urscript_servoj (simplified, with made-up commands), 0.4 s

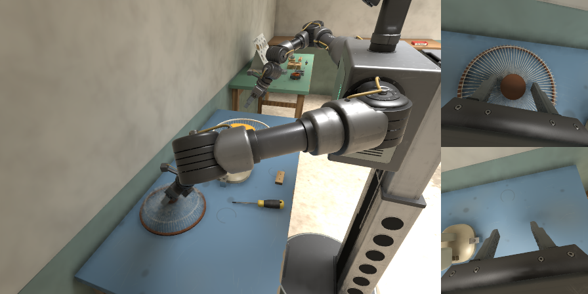R joints 108 65 -122 124 -50 -28 -44, 521 -384 214, 54 5 -84, 9 -100 -1, 66. L joints 84 33 -122 92 -28 -34 -48, 649 244 70, 60 -7 -80, -12 -99 0, 73. Torso joints 745. Base. Camera 206 800 728, 32 -78 -55, -93 -36 -3
right: servoj([1.8773, 1.1338, -2.1273, 2.1715, -0.8770, -0.4844, -0.7690])
right: rq_move(103)
left: servoj([1.4745, 0.5770, -2.1350, 1.6073, -0.4939, -0.5875, -0.8295])
left: rq_move(87)
set_torso([0.745])
set_base([0.000, 0.000, 0.0000])

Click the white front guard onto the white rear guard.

left: servoj([1.4739, 0.5765, -2.1351, 1.6071, -0.4934, -0.5885, -0.8297])
left: rq_move(161)
set_base([0.000, 0.000, -0.0001])
